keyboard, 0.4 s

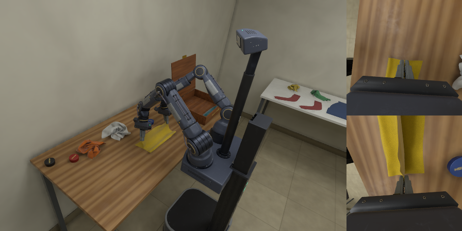R 50 932 1314, 21 97 -15, -78 26 57, 2. L -112 930 1090, 2 91 -42, -84 24 49, 2. Base. Camera 1006, 6 55 83, 99 -11 0

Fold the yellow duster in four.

R> a13 f26 w10 k2 l3 x2 L> a12 f26 w9 k2 q1 l2 x2
